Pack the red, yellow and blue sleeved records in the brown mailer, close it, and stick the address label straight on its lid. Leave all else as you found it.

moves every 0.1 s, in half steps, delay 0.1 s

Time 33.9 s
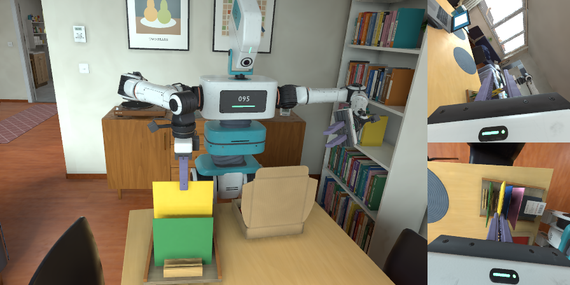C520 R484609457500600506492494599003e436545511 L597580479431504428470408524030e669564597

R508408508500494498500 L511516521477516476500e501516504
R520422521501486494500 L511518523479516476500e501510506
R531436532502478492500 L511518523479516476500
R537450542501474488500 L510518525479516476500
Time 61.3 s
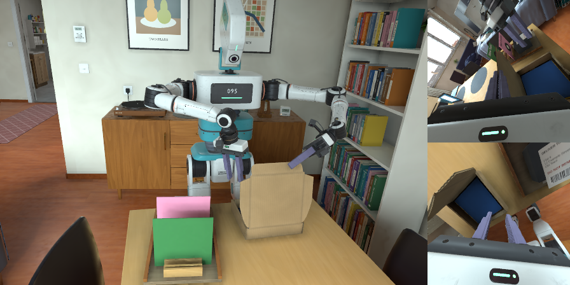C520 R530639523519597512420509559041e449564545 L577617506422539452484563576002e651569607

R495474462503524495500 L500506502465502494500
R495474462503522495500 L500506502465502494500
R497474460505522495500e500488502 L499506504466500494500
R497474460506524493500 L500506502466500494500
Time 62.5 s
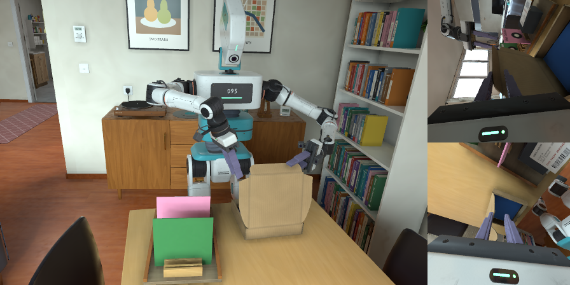C520 R529621496538592508465506594033e450561545 L576620508424512436496597523040e651600622

R509474463505522495500 L506492491527500506500e506470483
R507480469503516497497 L509492490533500508500
R504490482500510498500 L518486494535500506500
R501496494 L532480503534500506500
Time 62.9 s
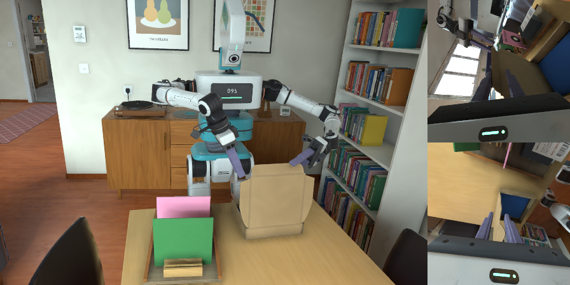C520 R530616488542591505480504598033e456559544 L579618506423523440491588547040e653592617

L552472516534498506500
L564468523534498506500
L556476517533498502500
L539488507532496495497
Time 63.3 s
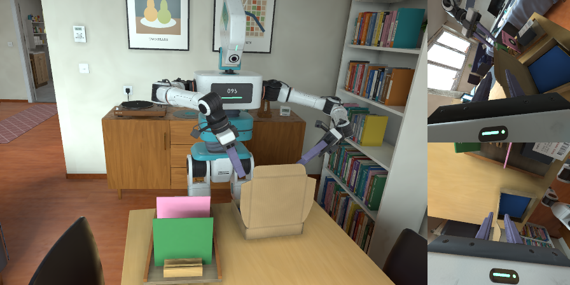C520 R530616488542591504481504598033e456559544 L590612509423534446487575565040e655584619

L526496496531494489500
L519502490532492487496
L515506487530490485500
L513506487530490485497
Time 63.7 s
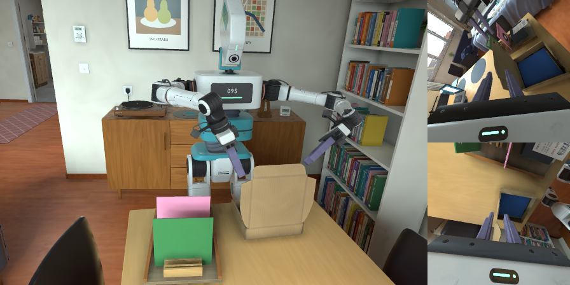C520 R530616488542591504481504598030e456559544 L596612508431555453489556582036e654575614

L513504489530490485500
L515504489530490485500
L515504489530490485500e476462455
L515504489530490485500
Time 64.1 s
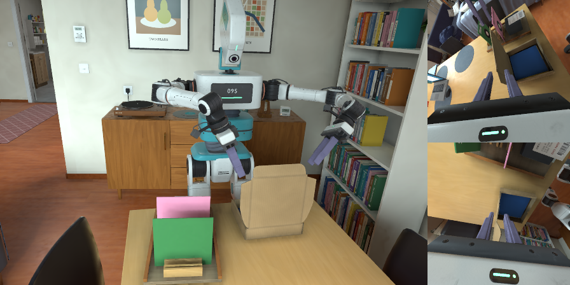C520 R530616488542591504481504598030e456559544 L599613506440570462488539591035e651570607

L517504490528490484500
L516504492530490485496
L514504491530492485500
L513504491528492484500
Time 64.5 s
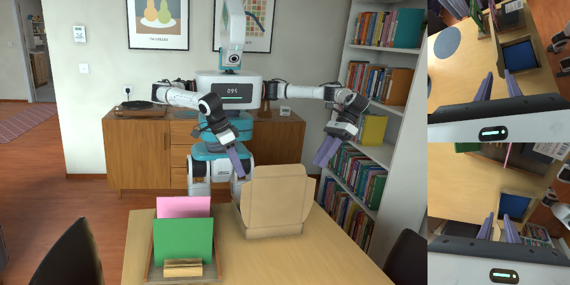C520 R530616488542591504480504598030e456559544 L602613504451584476484519597033e644563596

L512510493524492487500
L509516496516494492500
L504514499507498496500
hold
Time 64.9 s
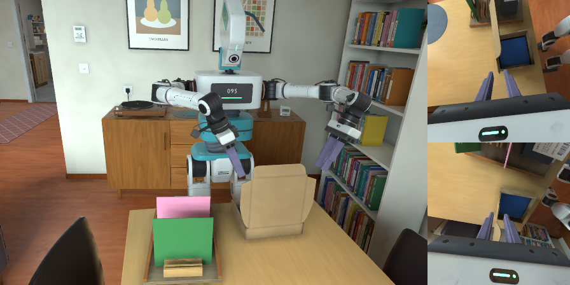C520 R530616488542591504480504598030e456559544 L604616502459590488481505598031e635560586

hold
hold
R504512499500502500500 L495510495
R509524498500504500500 L488524491
R517542498 L480542491
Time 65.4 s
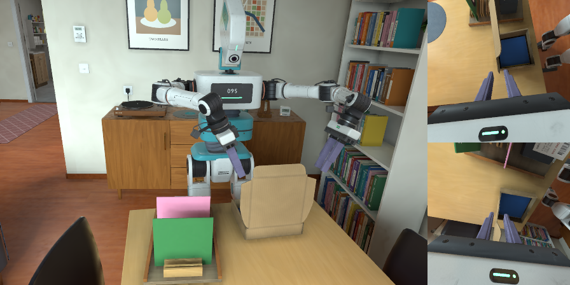C520 R531617488542591504481504598030e456560544 L604617502459590488481505598031e634561585

R523552499 L475552492
R522548501 L477548493
R516534502 L485534494
R510520502 L490520498
